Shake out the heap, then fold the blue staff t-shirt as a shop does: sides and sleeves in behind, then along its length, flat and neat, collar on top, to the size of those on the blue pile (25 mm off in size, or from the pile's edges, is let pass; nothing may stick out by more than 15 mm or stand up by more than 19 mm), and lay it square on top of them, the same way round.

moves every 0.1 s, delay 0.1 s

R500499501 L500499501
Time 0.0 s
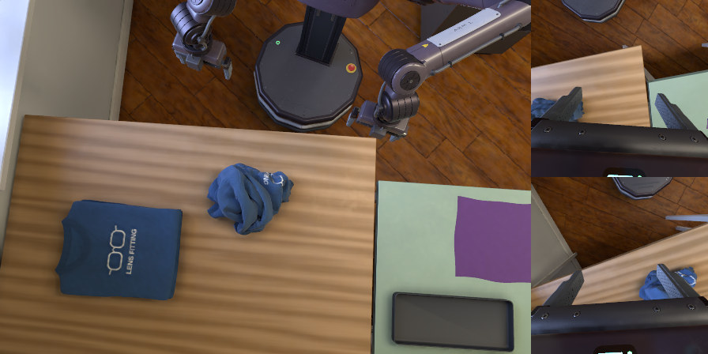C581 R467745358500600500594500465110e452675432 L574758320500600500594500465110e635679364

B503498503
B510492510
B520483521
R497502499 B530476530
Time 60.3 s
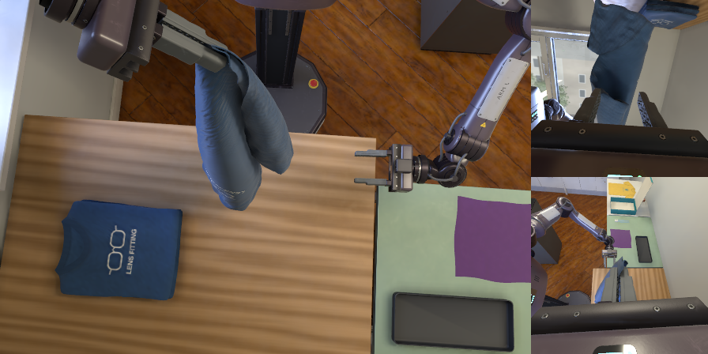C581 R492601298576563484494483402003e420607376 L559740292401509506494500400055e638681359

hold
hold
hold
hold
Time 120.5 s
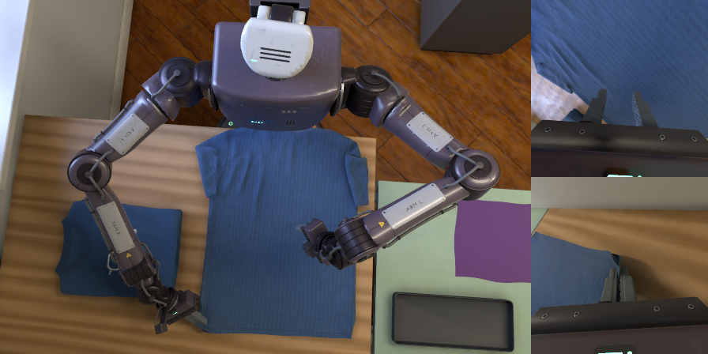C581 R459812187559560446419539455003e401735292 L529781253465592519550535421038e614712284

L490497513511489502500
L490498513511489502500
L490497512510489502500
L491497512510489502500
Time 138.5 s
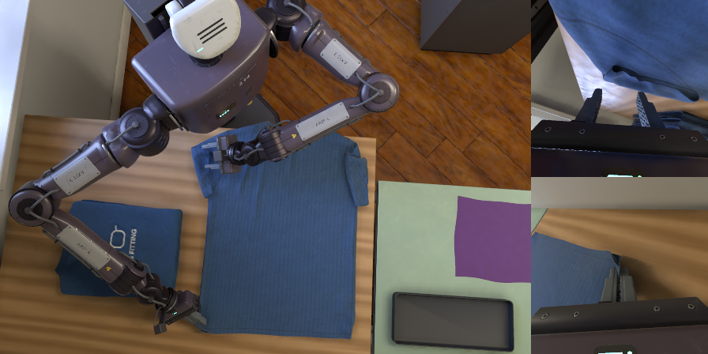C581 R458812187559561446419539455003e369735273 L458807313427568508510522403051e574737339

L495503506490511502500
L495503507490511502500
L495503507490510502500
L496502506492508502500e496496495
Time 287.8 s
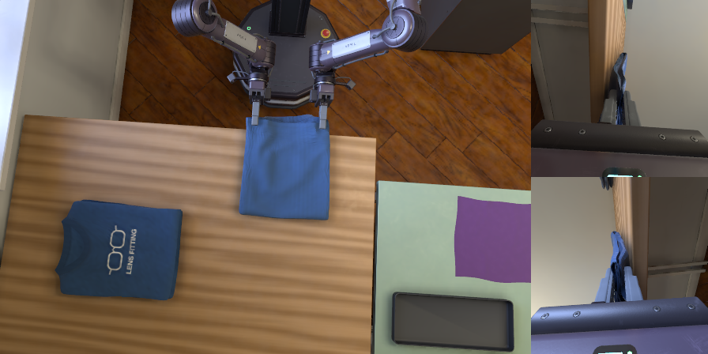C581 R497814339493507400500600507021e460735390 L551813336492507401500400493007e593737381

hold
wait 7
R500499503
R500499504
R500499505500500499500 L500499501
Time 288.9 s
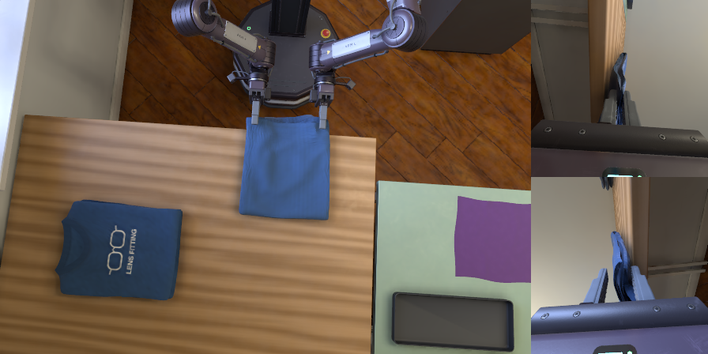C581 R497814339493507400500600507035e460736390 L551813335492507401500400493007e593737381

R500499505
R500499505
R500499504
R500499503
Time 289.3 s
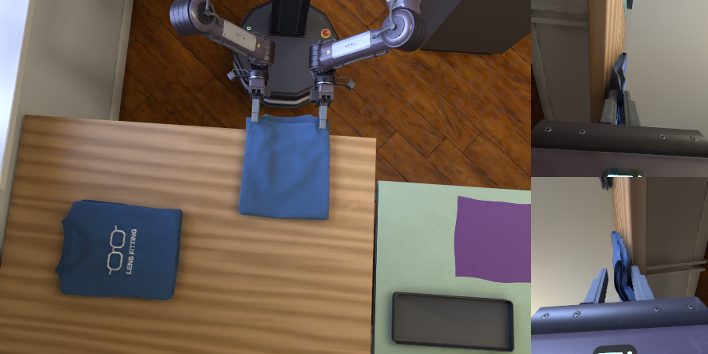C581 R497814341493507400501600507035e459736391 L551813335492507401500400493007e593737381

hold
R500499502
hold
hold
hold
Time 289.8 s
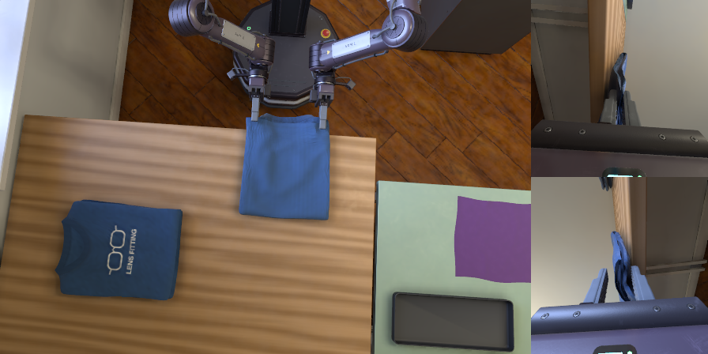C581 R497814342493507400501600507035e458736391 L551813335492507401500400493007e593737381

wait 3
R500499499500500500466
R500498498
R500498499
hold
hold
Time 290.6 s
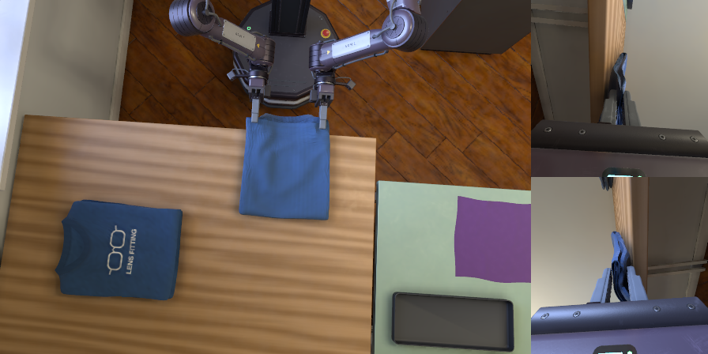C581 R497814341493507400501600507023e459736391 L551813335492507401500400493007e593737381

hold
R500499501
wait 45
R500496501e501501500 L500496501e498499500
R500490501e501495500 L500490501e498493500
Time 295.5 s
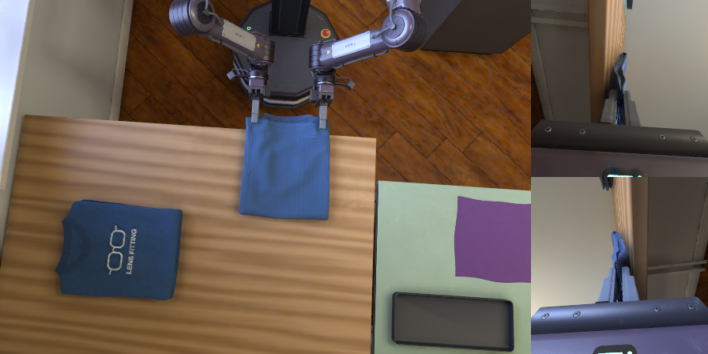C581 R496814341493507401501600507008e459736391 L551813335492507401500400493007e593737381

R500483501e501486500 L501484501e498485500
R500478501e500480500 L500478502e499480500
R500477501e500479500 L500477502e500479500
R500481501e502481500 L500480501e497481500
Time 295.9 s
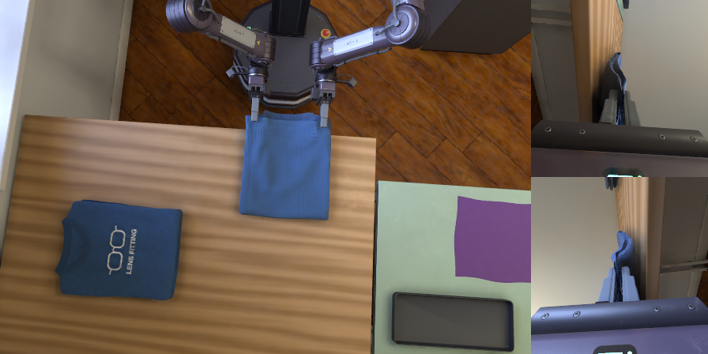C581 R496807341493507401501600507008e457731391 L551806335492507401500400493007e595732381

R500482501e503482499 L500482501e496482500
R500482501e503482499 L500483501e496482500
R500483502e503483499 L500483502e496483500
R500482502e503482499 L500481502e496481500
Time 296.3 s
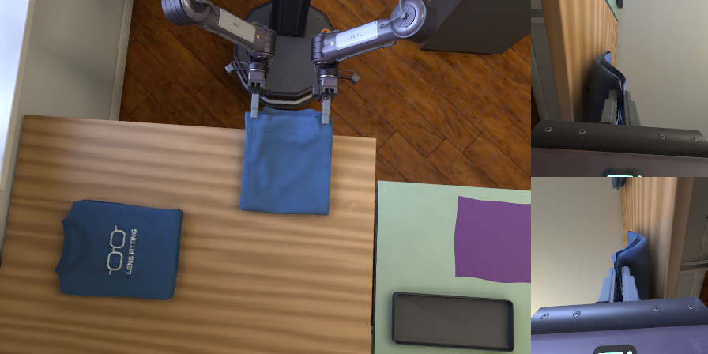C581 R496798341493507401501600507008e457722391 L551798335492507401500400493007e595724381

R500481501e503481499 L500481501e496480500
R500481501e503482499 L500482501e496481500
R500482501e503482499 L500482502e496482500
R500481501e503481499 L500481502e496481500
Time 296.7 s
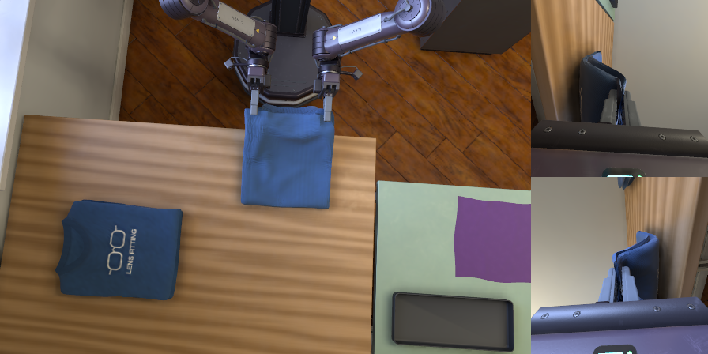C581 R496792341493507401501600507008e457715391 L551791335492507401499400493007e595716381

R501481502e503480499 L500481502e496480500
R500481502e503481499 L500481501e496480500
R500482501e503482499 L500481501e496481500
R500483501e504482499 L500483501e496483500
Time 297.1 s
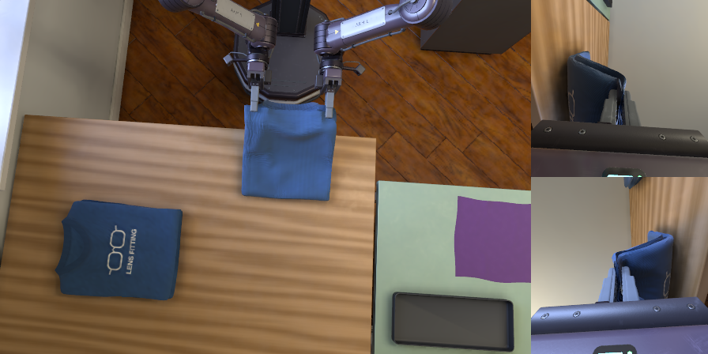C581 R497783341493507401501600507008e457706391 L551783335492507401500400493007e595708381

R500482501e503482499 L500483502e496483500
R500482501e503482499 L500482502e496481500
R500484502499501500500e504484499 L500484502e495482500
R500489502e507487499 L500489501e492487500
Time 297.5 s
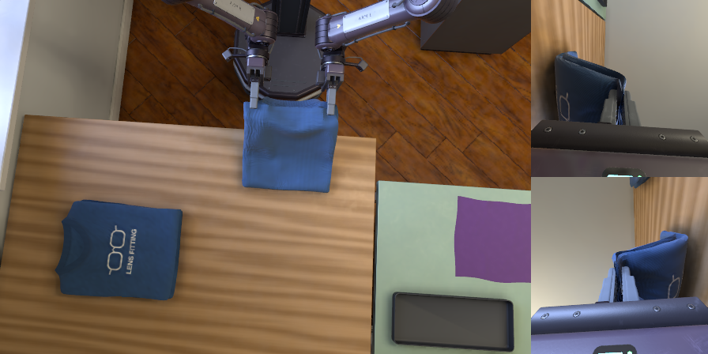C581 R496775341493507401501600507008e457699391 L551774335492507401500400493007e595700381

Re507493499 Le493493500
hold
hold
hold
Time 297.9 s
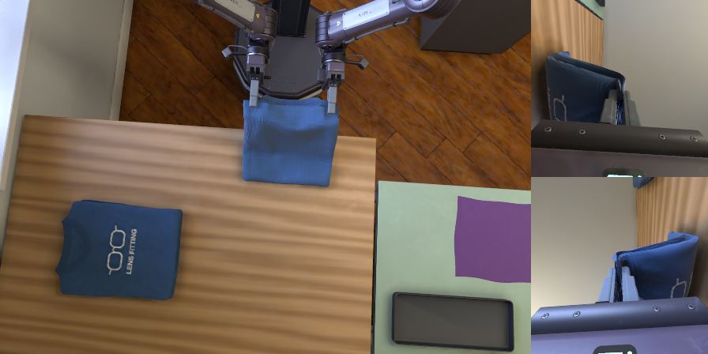C581 R496773341492507401501600507008e458696391 L551772335492507401500400493007e593697381

L500498502
hold
hold
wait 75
R500495500502500500500 L500496501502500500500
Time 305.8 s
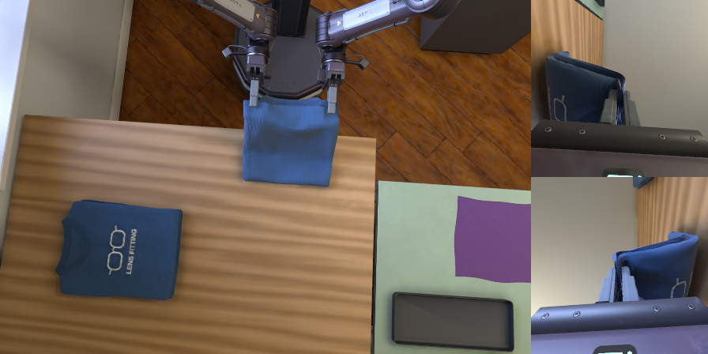C581 R496772341492507401501600506008e458696391 L551772335492507401500400493007e594697381

R500491498505500500500 L500492500505500499500
R500487497508500499500 L499487498508500499500
R500484497510500499500 L499484498510499499500
R500482497511500499500 L499483498510499499500
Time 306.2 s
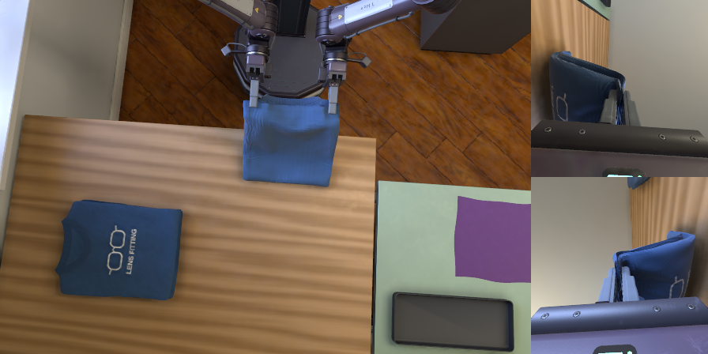C581 R496768339493516402502599516008e456690391 L551768334492517402499401483007e593690380

R499482497511500499500 L500484498510500499500
R499482497511500499500e509458505 L501484498511499499500e485445512
R500483498511500500500e510457508 L500484499512499499500e505453514
R501483499511500500500e499464511 L500485499511500499500e511461515
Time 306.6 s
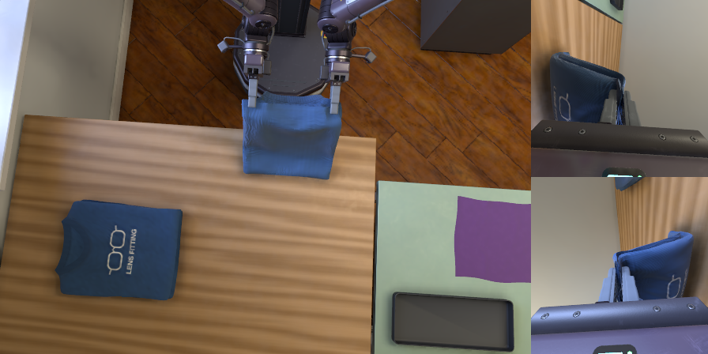C581 R496761337493532406503595532008e455674393 L551761332494532406498405468007e587669383

R502484499511500499500e486473514 L500485499511501499500e514468515
R501484499511500499500e479482515 L499485500511500499500e522476513
R500484500511500499500e476489514 L498485500511500499500e527484512
R500485501511500499500e475496513 L499486500511500499500e529491510
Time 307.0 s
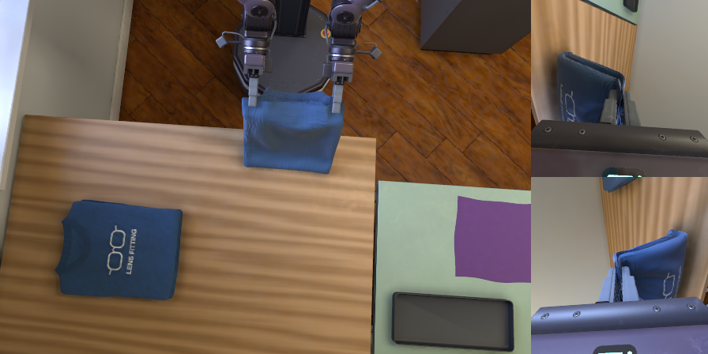C581 R496755336493546411503589546008e450662399 L551755332494546411496411454007e595655389

R501485500511500499500e477499512 L500485500511500499500e529496509
R501485500510500499500e485497510 L501485500511500499500e528500508
R500485501510501499500 L501485500510501499500e526503507
R501485502511502499500 L501485501510501499500e523504506
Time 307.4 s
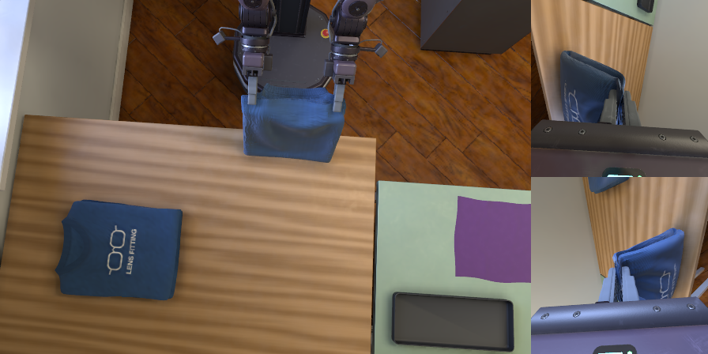C581 R496748336494562422505579562007e441660404 L550749331494562422494422438007e608653394

R501484502511502499500 L501486501511501499500e519505505
R501485503511501499500 L501486501511501499500e515506503
R501485503511501498500 L501485500511501499500
R501486502511502498500 L501486501511501499500
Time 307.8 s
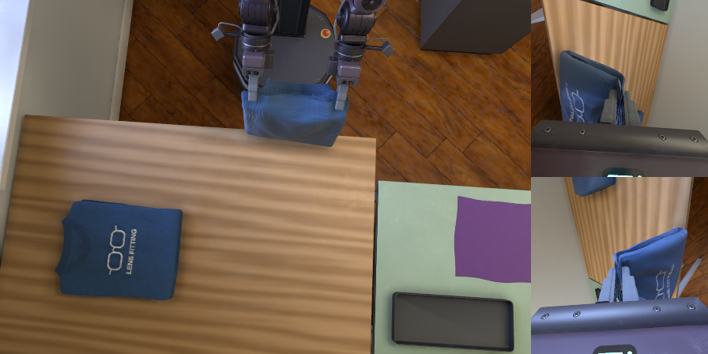C581 R497742336494573432507568573007e440655408 L551743331494573432492432428007e617654397

R501486503511502499500 L501486501511501499500
R502486504511501499500 L501487501511501499500
R502487504510501499500 L502487501510501499500
R502488504510501499500 L502488501510502498500
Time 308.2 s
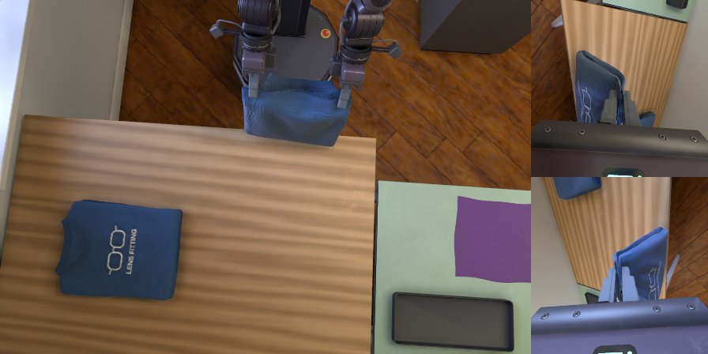C581 R497735337494585447510553584007e440653409 L551737331494585447490447416007e618652399

R502489504511502499500e511491500 L502490501511502498500
R503490504511502498500e513491499 L502491501511502499500
R504491505510503498500 L502491501510503499500
R505493507508505498500 L504492502508505498500
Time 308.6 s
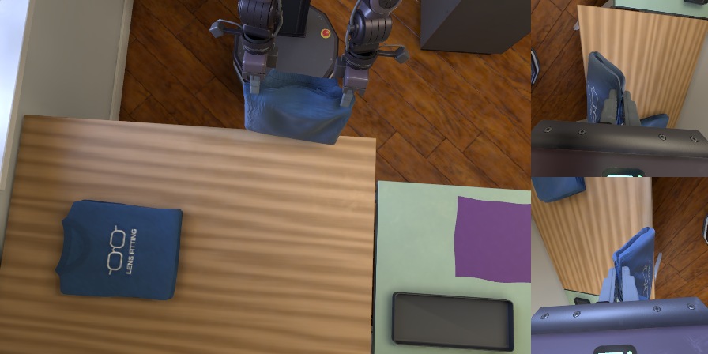C581 R499731339495592462514539591007e444649409 L552732331494592462486461409007e616650399

R508493510507507498500 L506492502507507497500
R512493514507509498500e516493497 L509492502507508497500
R514493516507509498500e520488500 L511492502507508498500
R517493518506508498500e520488502 L514493503506508498500
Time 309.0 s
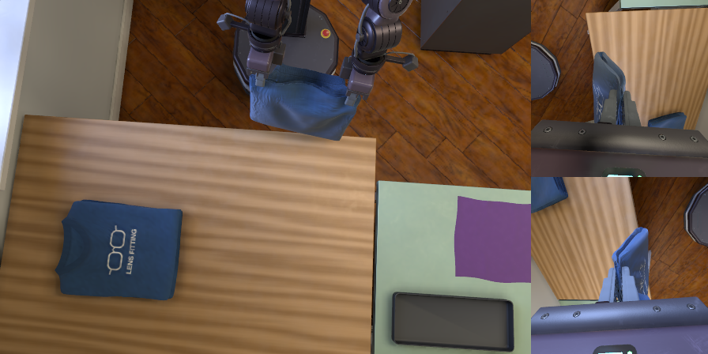C581 R503728343494596473525528593007e449647408 L555729331494596473475472407007e615649399

R519493520506508498500e519490502 L515494503506509497500
R520494521507509497500e517494499 L514494503507509497500
R521495520507509497500e517495498 L514495503507508498500
R521496520507508497500e519493500 L513496503506508498500
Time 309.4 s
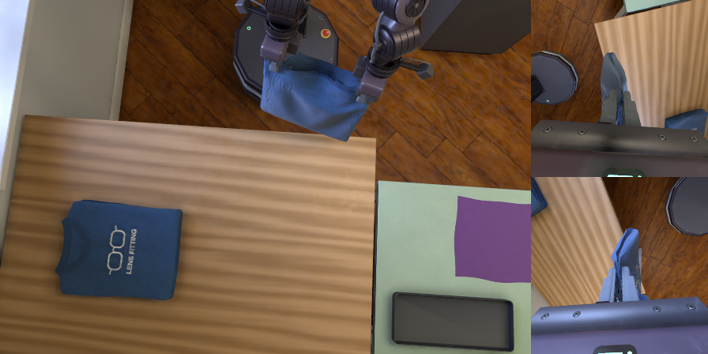C581 R510726350494598482537519591007e457642409 L561727331494598482463482409007e614647400

R521496520507508497500e518493502 L514497503506508497500
R520497520506509498500e515498499 L513498504506509497500
R519498519504509498500e512502495 L511498504504509498500
R519500518503509498500e510503495 L510498503503509498500
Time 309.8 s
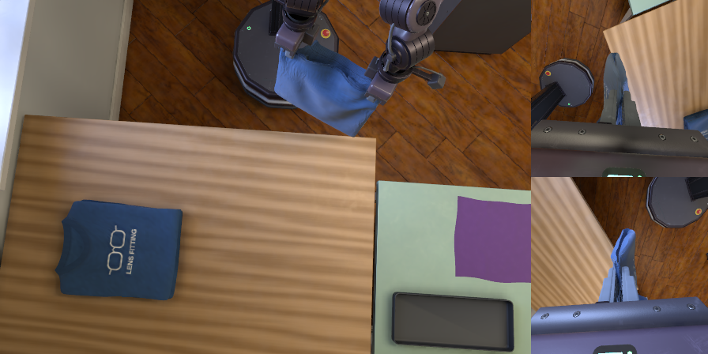C581 R520724358496600492549509587007e464639410 L567726332496600492451491413007e612646400

R519500517502509499500e512500498 L510499503502509498500
R520499517501509499500e514497501 L510499504501510499500
R521499518501510498500e512498500 L511499505500510499500
R522499518501510498500 L510499506501509499500
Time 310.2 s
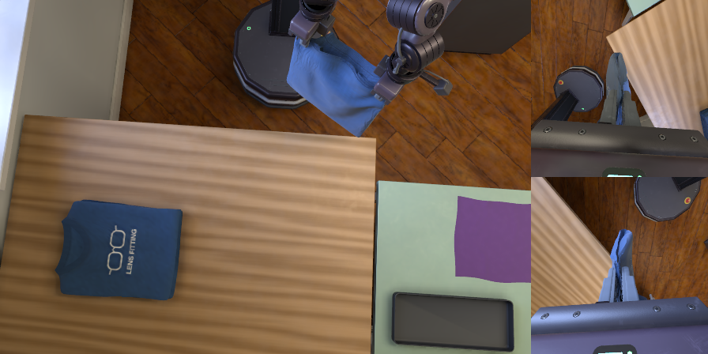C581 R530724367497600496562505578007e468639410 L573726333497600496437495422007e613645401

R521499517501509499500 L510499505501509499500
R521500517501509499500 L509500504501510499500
R522500517501510499500 L509500505501510499500
R522499517501510499500 L509499506501509499500
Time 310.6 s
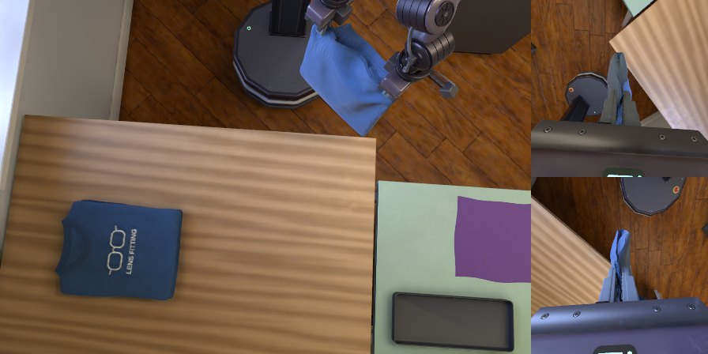C581 R540724374498600498573503568007e473639409 L578726335498600498426497432007e614644403

R523499517501509498500 L509498506501509499500
R524499518501509498500 L509498506501509498500e498496503
R523499517501509499500 L508499506501509498500e498496503
R518499513500508499500 L506499505500508499500e499498502
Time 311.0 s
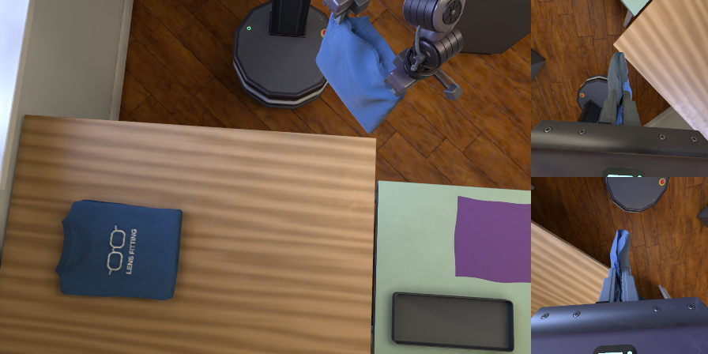C581 R550724380500600499581501558007e480641407 L582726336499600499419499442007e616643405

R512499510500506499500 L504499503500506500500
R506499506 L502499502
hold
hold
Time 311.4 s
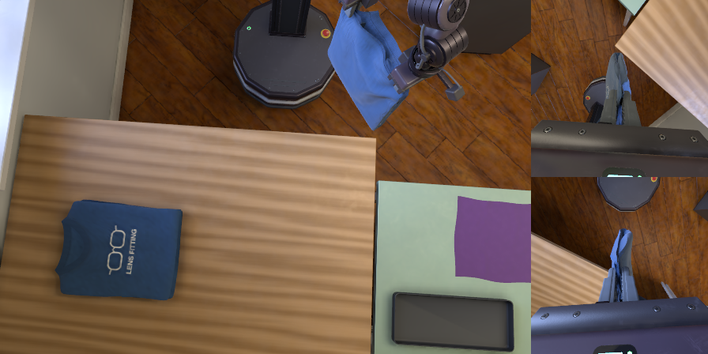C581 R557724384500600500586500551007e484642407 L584726337500600500414500449007e616642406

L498499502
hold
R498499502
hold
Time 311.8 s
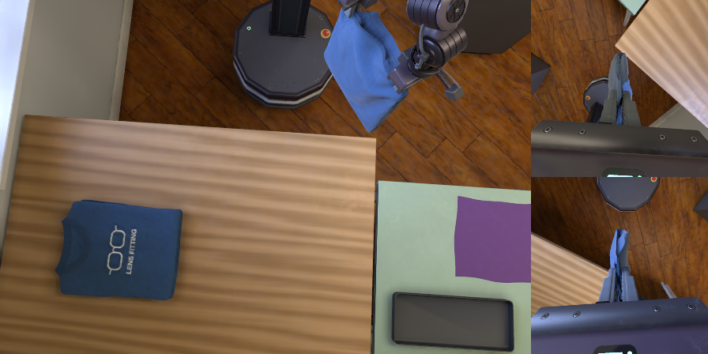C581 R556724384500600500586500551007e484642407 L584726337500600500414500449007e616642406

R498500502
hold
R498499501
hold
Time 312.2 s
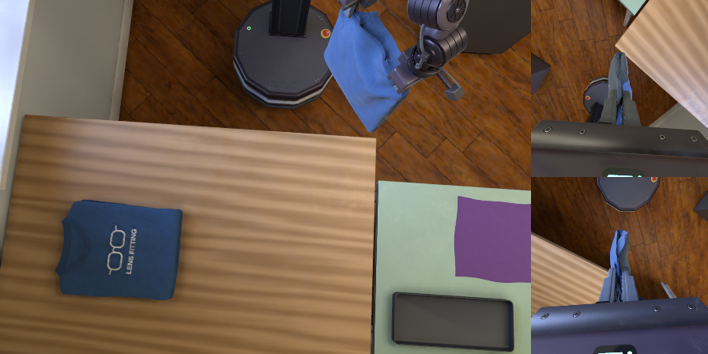C581 R556725384500600500586500551007e484643407 L584726337500600500414500449007e616642406

hold
R499499502
hold
hold
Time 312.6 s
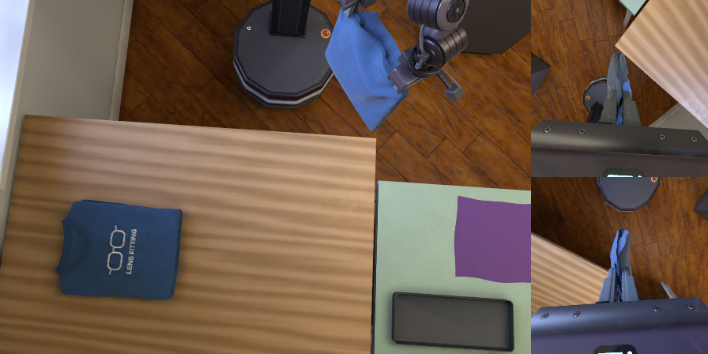C581 R556724384500600500586500551007e484642407 L584726337500600500414500449007e616642406

hold
hold
hold
hold
hold
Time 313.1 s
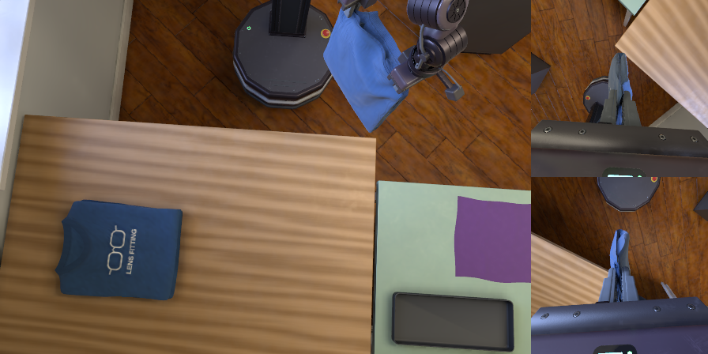C581 R556724384500600500586500551007e484642407 L584726337500600500414500449007e616642406

hold
hold
hold
B501500499
B504500498
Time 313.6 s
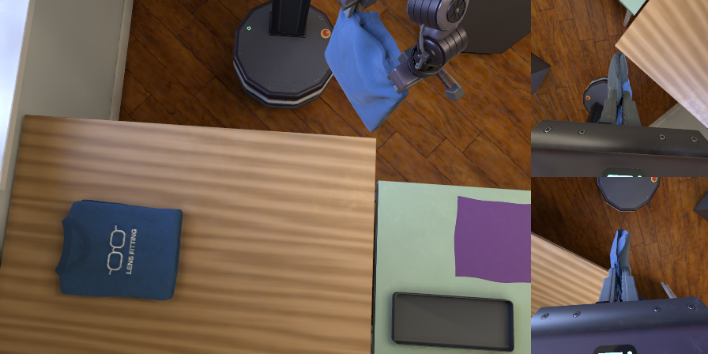C581 R556724384500600500586500551007e484642407 L584726337500600500414500449007e616642406

B508500495
B512499492
B516499489
B520499487
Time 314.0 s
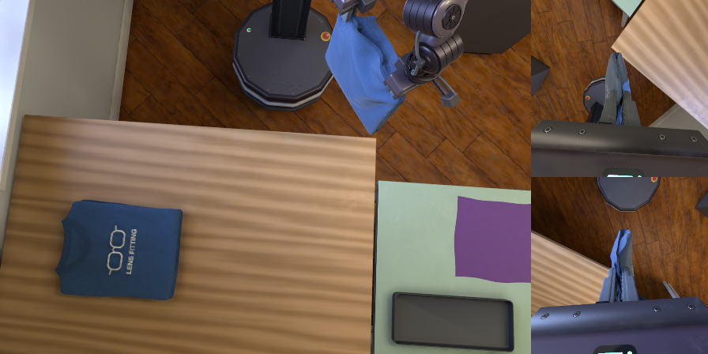C581 R555724381500600500587500550007e483642404 L582726334500600500413500450007e615642402

B524499484
B528499482
B531499480
B534498478
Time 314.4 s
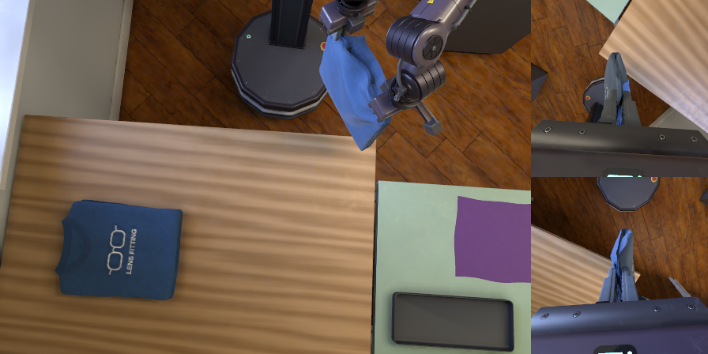C581 R548724369500600500589500546007e478643396 L573726321500600500411500454007e610642387

B536498476
B539498474
B542498473
B544497472
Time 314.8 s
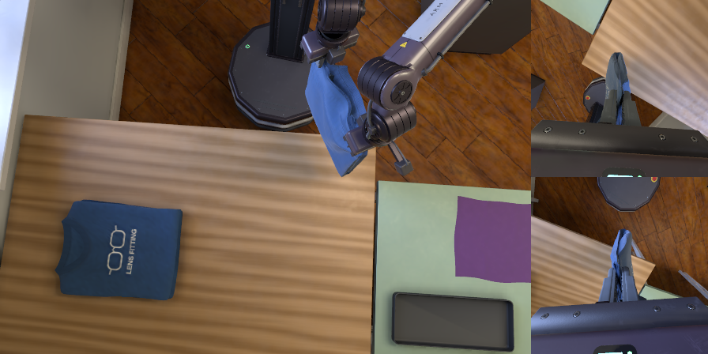C581 R536724350500600500592500538007e470642385 L557726300500600500407500462007e600642366

B546497470
B547497469
B548497468
B549497468
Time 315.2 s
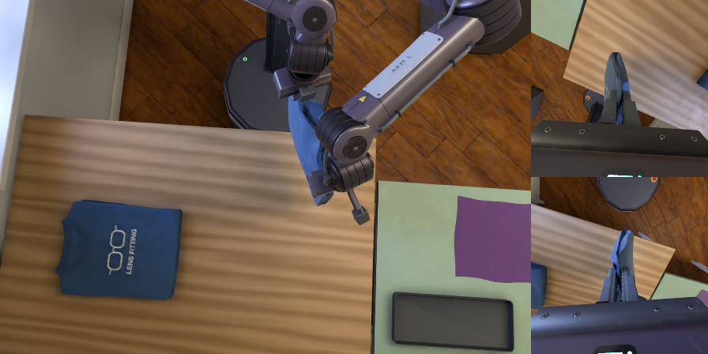C581 R521724330500600500596500529007e458642371 L537726277500600500404500471007e587642340

B550497468
B550497467
B549497467
B549497468
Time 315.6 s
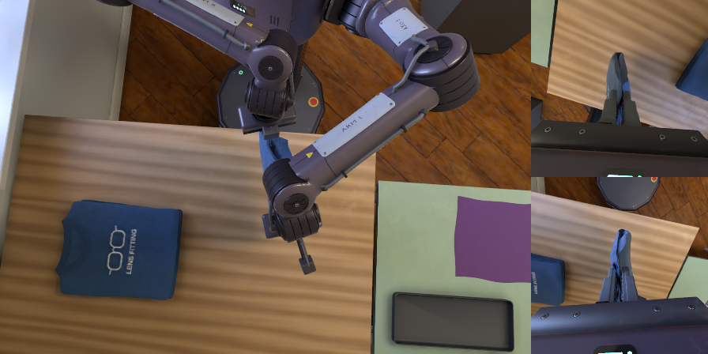C581 R505724312500600500598500521007e444642357 L516726258500600500402500480007e569642313

B548497469
B547497470
B545497470
B543497471
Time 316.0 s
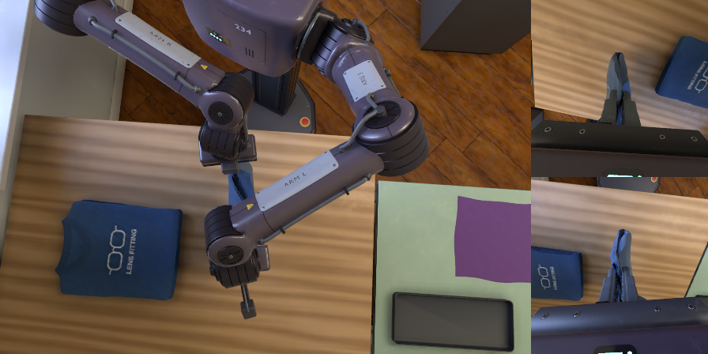C581 R485724294500600500599500511007e429642345 L491726240500600500401500489007e549642289

B541498473
B539498475
B536498477
B532498479
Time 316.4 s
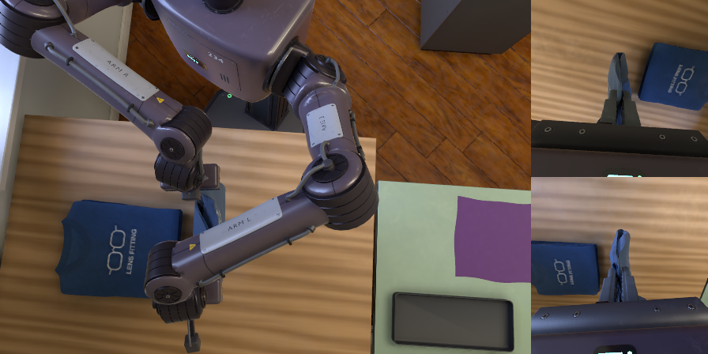C581 R465724279500600500600500501007e416642335 L466726224500600500400500499007e531642270

B529499480
B526499483
B523499485
B519499488
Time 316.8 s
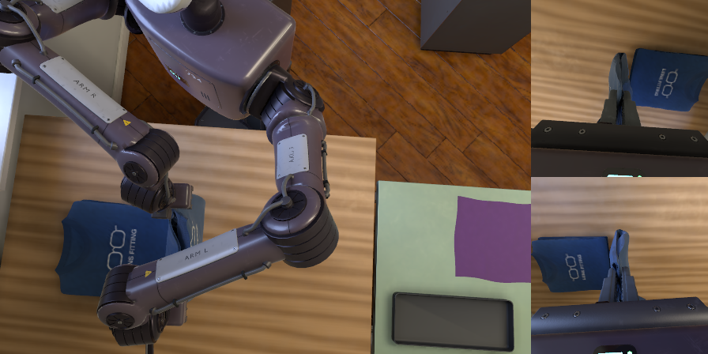C581 R452724270500600500600500496007e405642330 L450726216500600500400500505007e516642257

B515499490
B511500493
B507500495
hold
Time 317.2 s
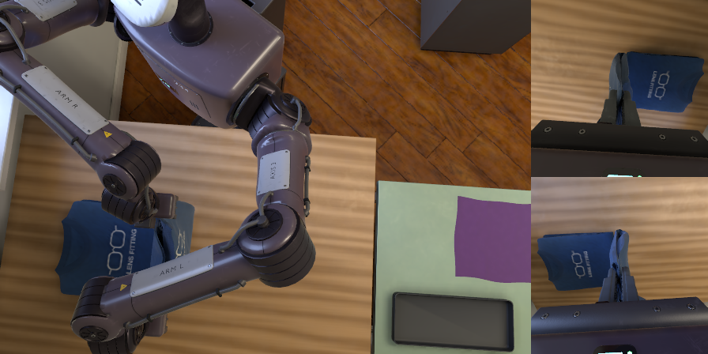C581 R446724267500600500600500493007e400642327 L442726212500600500400500507007e508642250

hold
hold
hold
hold
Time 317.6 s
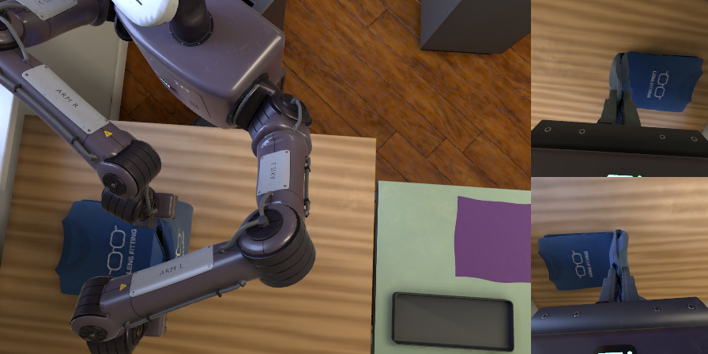C581 R446724267500600500600500493007e399642326 L442726212500600500400500508007e507642250

hold
hold
hold
hold
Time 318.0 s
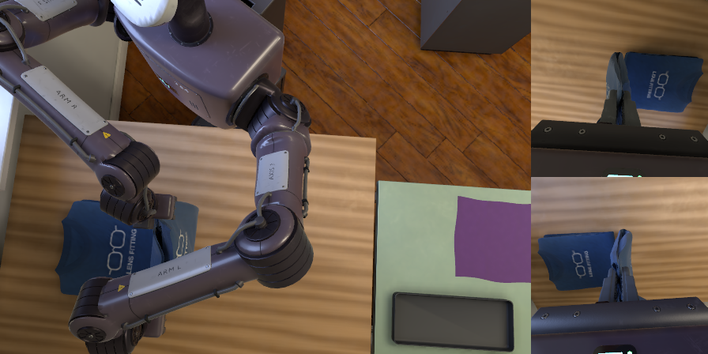C581 R445725266500600500600500493007e399642326 L441726212500600500400500508007e507642250

hold
hold
hold
hold
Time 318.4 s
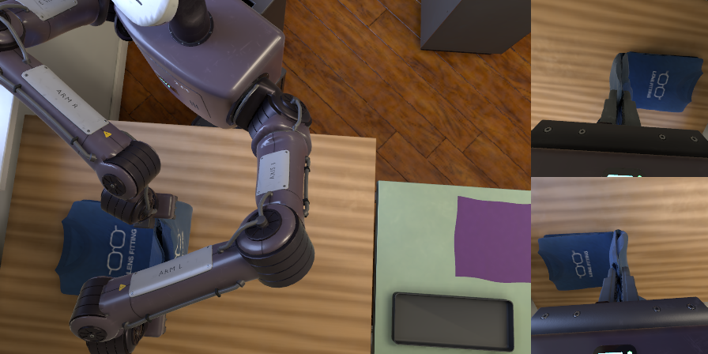C581 R445724267500600500600500493007e399642326 L441726212500600500400500508007e507642250

hold
hold
hold
hold
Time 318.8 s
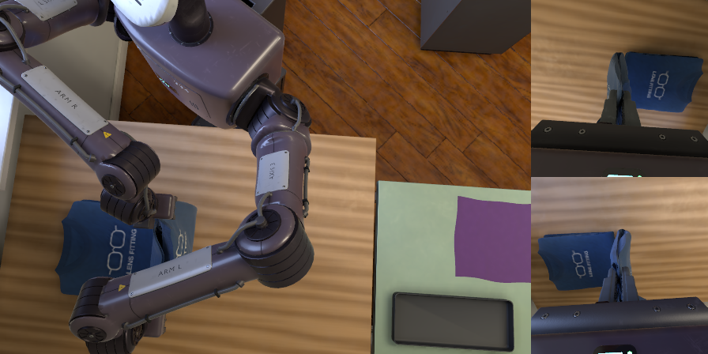C581 R445724267500600500600500493007e399642326 L441726212500600500400500508007e507642250

hold
hold
hold
hold
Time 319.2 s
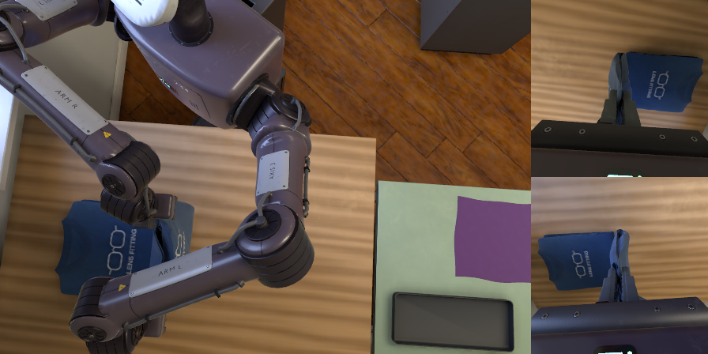C581 R445724267500600500600500493007e399642326 L441726212500600500400500508007e507642250

hold
R499503501 L499502501
R497507499 L496506499e493509494
R494510497 L493510497e490513490
R492512496500501500500 L491513496
R491513497 L490513497
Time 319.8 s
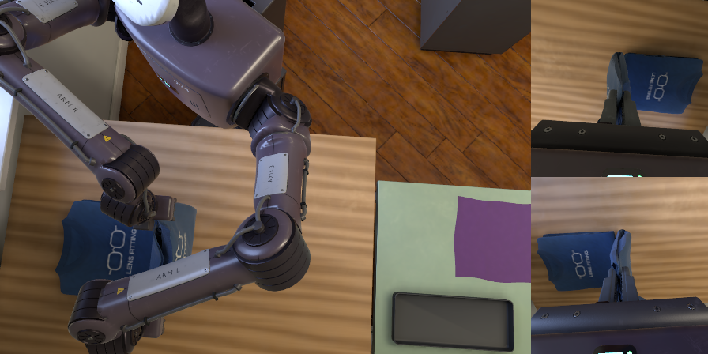C581 R444727266500600500600500492007e399644325 L440729211500600500400500508007e505645247

R490511500 L489511500499501500500
R488508502 L488508502
R486507503 L486506503
R484507503 L485506503
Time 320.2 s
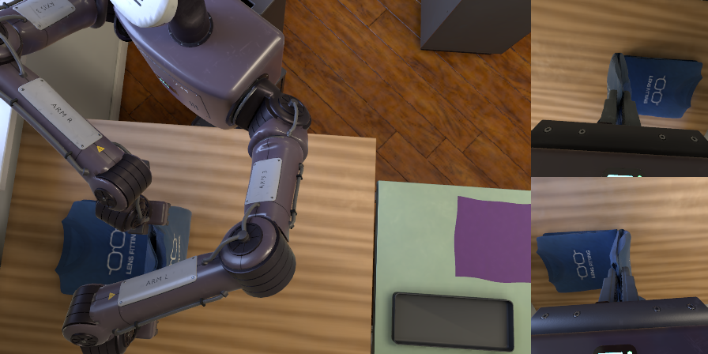C581 R439733264500600500600500492007e396646325 L435734210500600500400500508007e500648246

R483507503 L484506503
R484507503 L484507503
R485508503 L484508503
R486508503 L486508503e482515497
